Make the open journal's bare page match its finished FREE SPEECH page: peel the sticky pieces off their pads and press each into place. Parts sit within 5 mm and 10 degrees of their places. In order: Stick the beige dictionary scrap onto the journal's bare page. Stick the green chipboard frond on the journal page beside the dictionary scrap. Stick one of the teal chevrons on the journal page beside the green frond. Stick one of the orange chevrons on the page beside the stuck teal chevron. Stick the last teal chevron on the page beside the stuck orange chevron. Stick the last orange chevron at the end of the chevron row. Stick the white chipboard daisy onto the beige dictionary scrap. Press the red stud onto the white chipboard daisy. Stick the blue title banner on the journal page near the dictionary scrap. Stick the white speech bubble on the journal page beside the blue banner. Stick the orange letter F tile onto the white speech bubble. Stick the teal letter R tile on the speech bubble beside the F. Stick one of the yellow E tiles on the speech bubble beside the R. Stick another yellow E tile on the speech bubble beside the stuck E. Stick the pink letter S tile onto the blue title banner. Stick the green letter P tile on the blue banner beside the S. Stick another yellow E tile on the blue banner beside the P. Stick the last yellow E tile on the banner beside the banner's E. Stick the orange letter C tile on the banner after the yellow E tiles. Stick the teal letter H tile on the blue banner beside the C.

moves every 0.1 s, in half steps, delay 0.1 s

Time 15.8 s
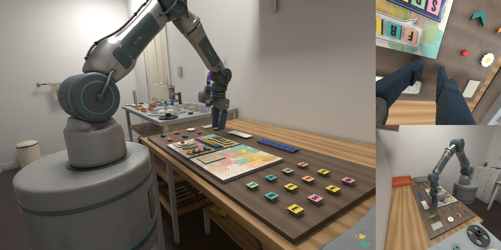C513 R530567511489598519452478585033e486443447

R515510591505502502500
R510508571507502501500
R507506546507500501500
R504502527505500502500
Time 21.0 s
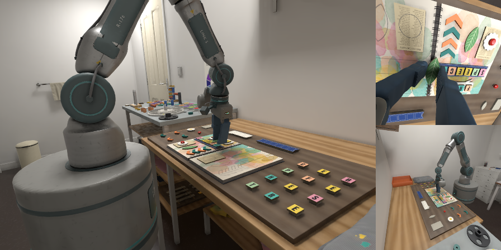C513 R524566447494598518465481592026e481423415

R489506390
R487508395495504498500
R489510410496504500500
R492510428496504500500
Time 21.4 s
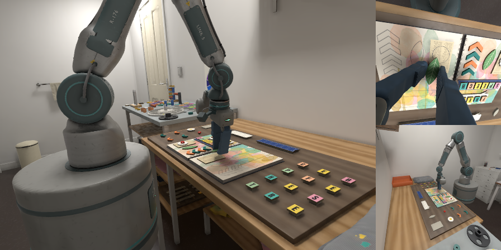C513 R521567425495599516468483593026e480421404

R495508453496504500500
R498506472
R498502487
hold
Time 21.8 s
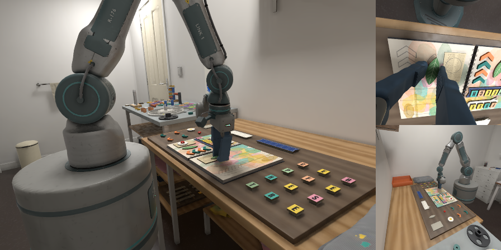C513 R521569416496599515470485594026e481421400

hold
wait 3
R499498503
hold
hold
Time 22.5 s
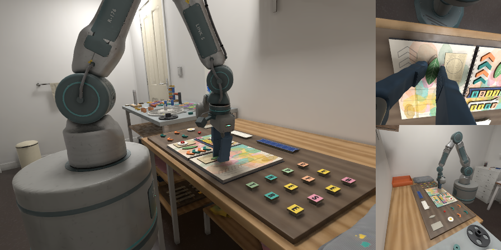C513 R521569416496599514470485594026e481421400

hold
R497510499
R496520497499502498500
R496524497
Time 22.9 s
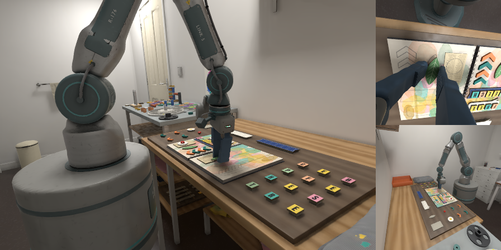C513 R520571416496599514471485594026e482421400

R497516499
R498510501
R498504501500500500510
R497500499500500500504
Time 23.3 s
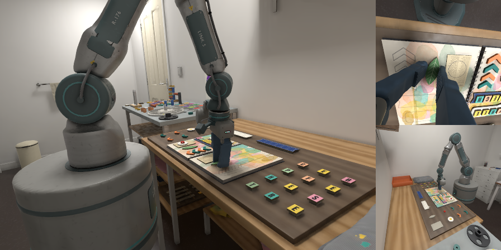C513 R520574416496599514471486595026e485423401

hold
hold
hold
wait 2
R498492501
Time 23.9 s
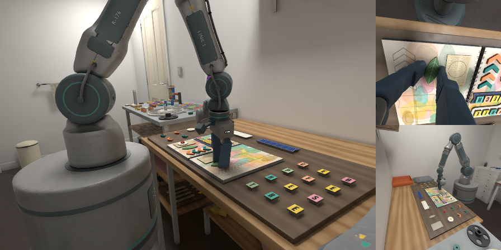C513 R520574416496599514471486595029e485423401

R499486498
R502484486
R507490472
R507502477
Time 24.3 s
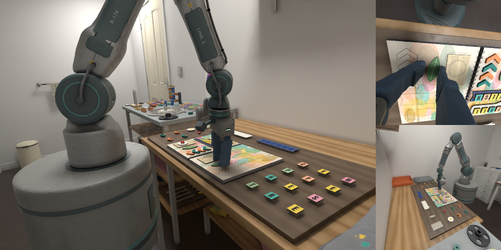C513 R521572415496599514471486595030e484422400

R502514490
R500520500
R498522501
R498522501
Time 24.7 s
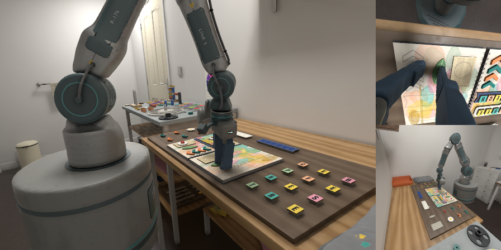C513 R522573412496599514471485595030e485423398

hold
hold
R498494501
R497468504500498500516
R491458522
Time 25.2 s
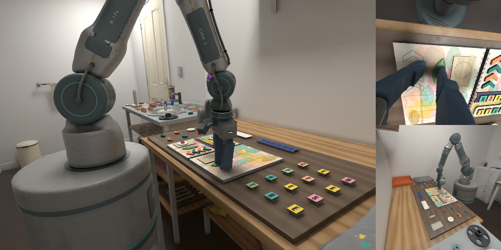C513 R522573412496599514471485595030e485423398

R482464545501498497500
R472478571500496500500
R468484589500494500500
R462490601500494500500
